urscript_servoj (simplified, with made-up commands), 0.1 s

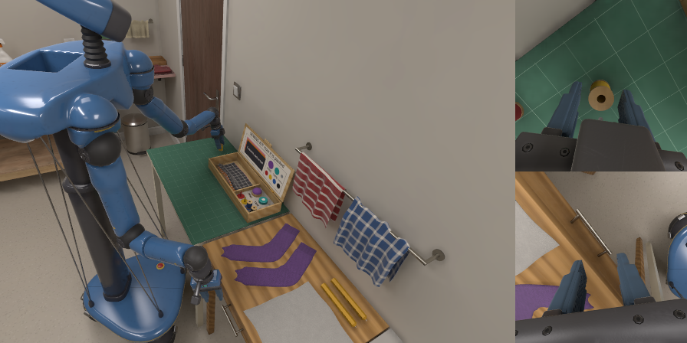R joints 33 3 112 8 -102 -120, 439 -410 92, 26 0 -97, -97 1 -26, 40. L joints 61 34 57 15 -87 -78, 406 677 37, 25 -8 -97, -30 -96 0, 49. Torso joints 706. Base. Camera 468 -1004 1108, 9 79 -60, 99 -4 10
right: servoj([0.5728, 0.0466, 1.9523, 0.1444, -1.7745, -2.0905])
right: rq_move(146)
left: servoj([1.0573, 0.5868, 0.9887, 0.2581, -1.5191, -1.3631])
left: rq_move(122)
set_torso([0.706])
set_base([0.000, 0.000, 0.0000])

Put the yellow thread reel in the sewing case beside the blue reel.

left: servoj([1.0570, 0.5873, 0.9869, 0.2579, -1.5179, -1.3632])
left: rq_move(138)
set_base([0.000, 0.000, -0.0004])
